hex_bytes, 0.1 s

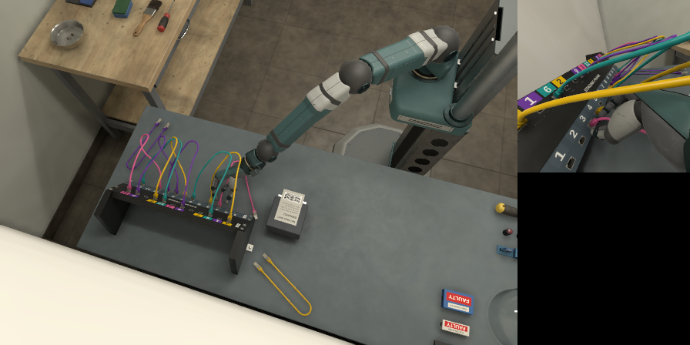R -193 1178 384, -27 58 -77, -94 -1 33, 11, tips 15 27 124, 16 64 125, 6 43 70. Base. Camera 2090, -5 93 38, 100 5 0

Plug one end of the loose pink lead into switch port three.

800800800800800800D5B800800800800800800800807815800800800
